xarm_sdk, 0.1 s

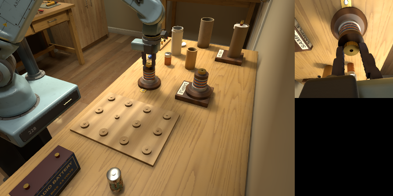R 498 331 102, 1 2 -100, -100 -7 -1, 27. Camera 785 -280 473, -35 69 -63, 90 44 -2
arm.set_servo_cartesian([498.4, 331.4, 102.2, -179.6, 1.0, -86.0])
arm.set_gripper_position(320)

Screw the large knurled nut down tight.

arm.set_servo_cartesian([498.1, 329.1, 101.3, -179.8, 0.9, -98.5])
arm.set_gripper_position(243)
